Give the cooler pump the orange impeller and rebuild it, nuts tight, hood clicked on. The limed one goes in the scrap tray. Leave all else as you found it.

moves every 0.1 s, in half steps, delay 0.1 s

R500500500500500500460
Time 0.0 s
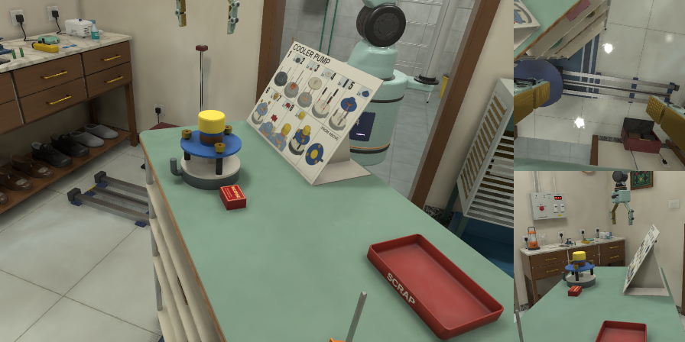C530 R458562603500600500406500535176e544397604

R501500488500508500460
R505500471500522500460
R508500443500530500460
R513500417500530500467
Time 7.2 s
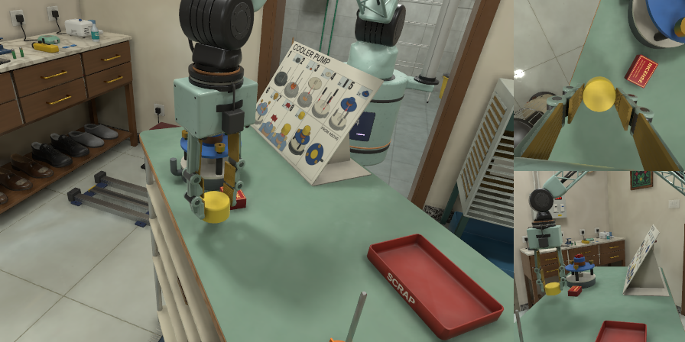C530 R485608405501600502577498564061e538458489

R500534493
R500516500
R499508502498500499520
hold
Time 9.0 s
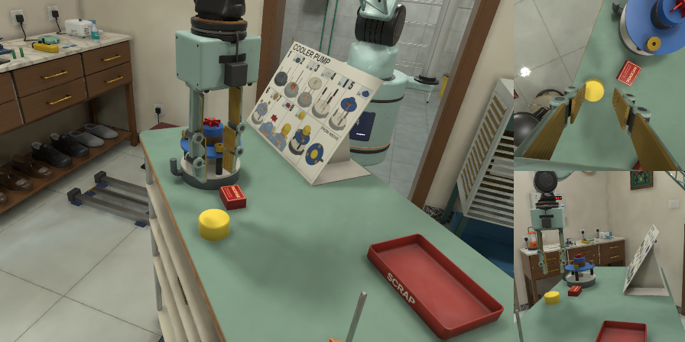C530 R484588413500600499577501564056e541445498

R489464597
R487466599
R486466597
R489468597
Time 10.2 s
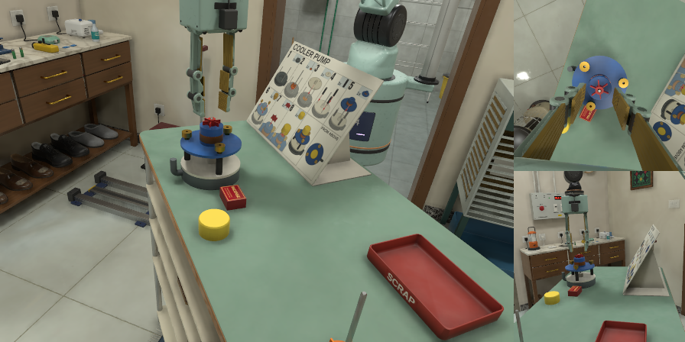C530 R478576459500600499577501564056e542419529

hold
R498508499500490500500
R498514499500480500500
R500524500500478500500
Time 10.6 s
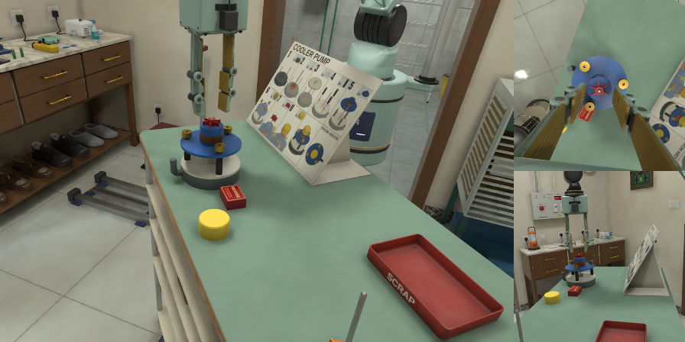C530 R478576459500600500574500567056e541420529

R501530498500478500500
R500526500500478500500
R500518500500478500500
R502506501500486500500
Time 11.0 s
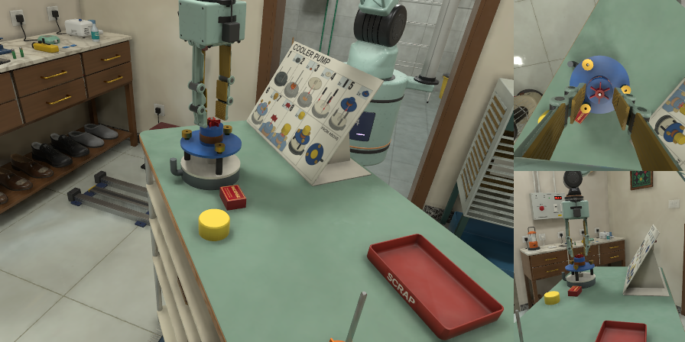C530 R478582459500600500560500580056e539423526

hold
hold
R500500500500500500460
R500500500500500500460
R500500500500500500460
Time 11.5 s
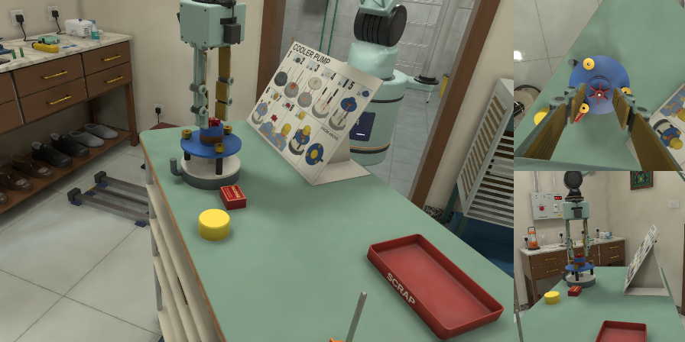C530 R478582459500600500558500581055e539423526

R500500500500500500460
R500500500500500500490
R500500500500500500490
R500496500500500500490
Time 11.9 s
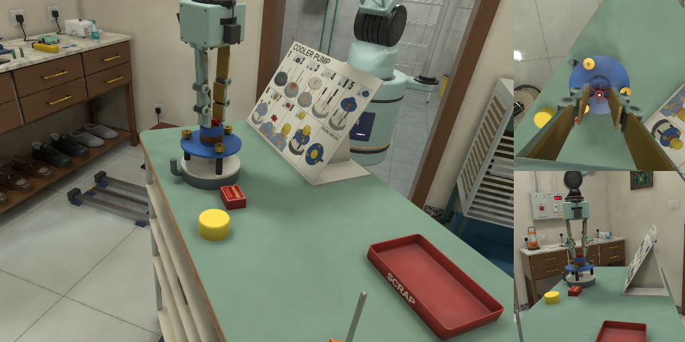C530 R478582458500600500558500581038e539423526

R500482500
R499462502500502500500
R496440505500504500500
R494434511500506500500
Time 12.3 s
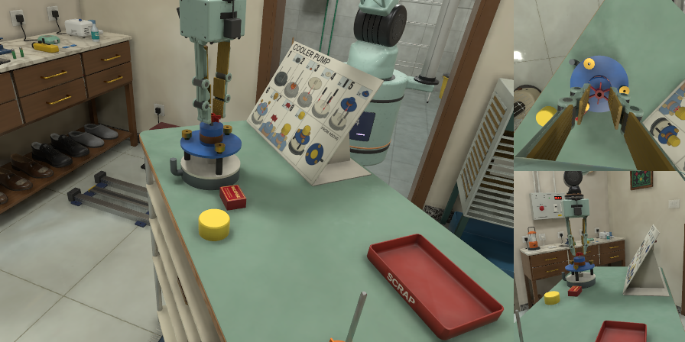C530 R478577459500600500559500581038e542419529

R488462526501508498500
R478504541501510498500
R467546556501512498500
R464566566501512498500
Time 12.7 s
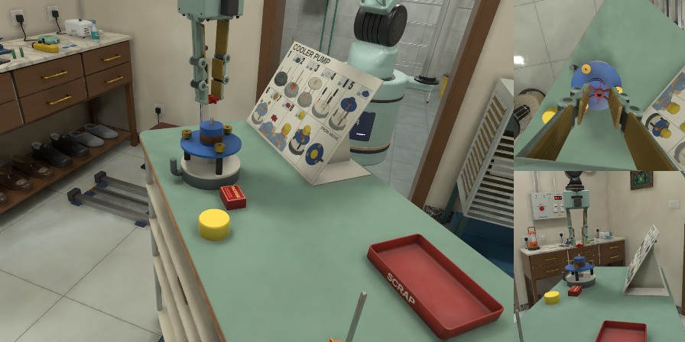C530 R475571464500600500563500578038e542417533

R464578570500510500500
R464578570500510503500
R464576570500510503500
R465576572502510504500
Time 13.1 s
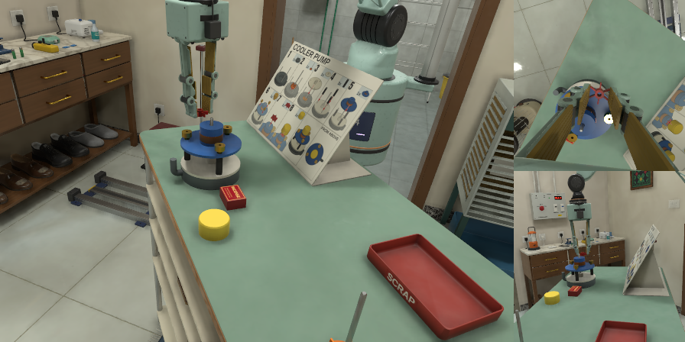C530 R468586478502600499569499572038e532422536

R465580569503510502500
R468580561500510503500
R477582543500510503500
R489578524500508503500
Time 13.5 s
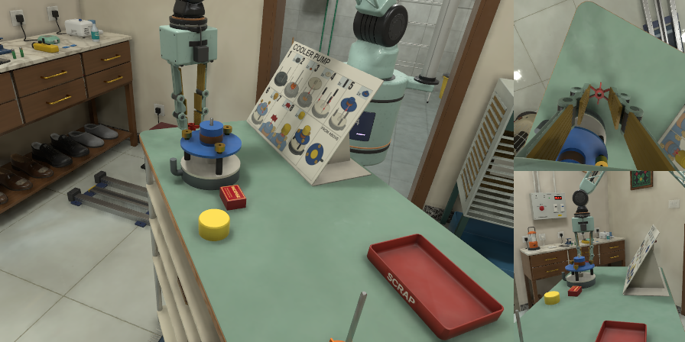C530 R460603492501600499574499567038e520428538

R495556509
R500534503
R500514500502500501500
R500506500502500501518
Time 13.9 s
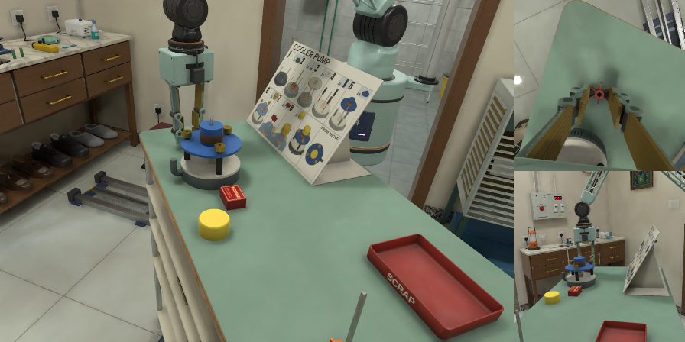C530 R458616496501600500577500564038e513435536

hold
hold
hold
hold
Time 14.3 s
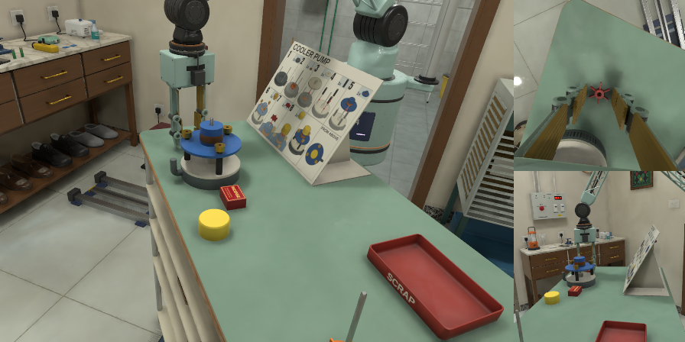C530 R458617496500600500577500564056e513436535

hold
R500480500
R501458496500500500477
R503430480
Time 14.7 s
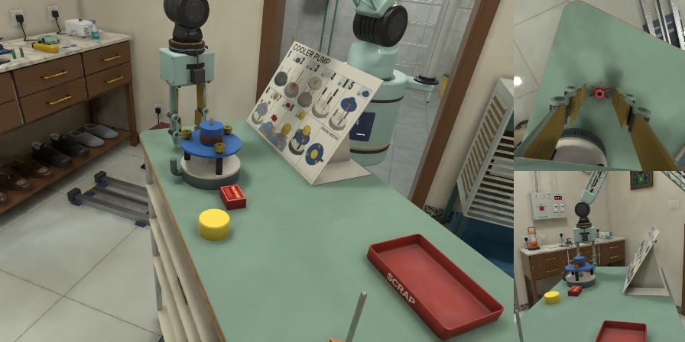C530 R458614496500600500577500564056e514435536

R504418458
R509414436
R510420422
R510428412
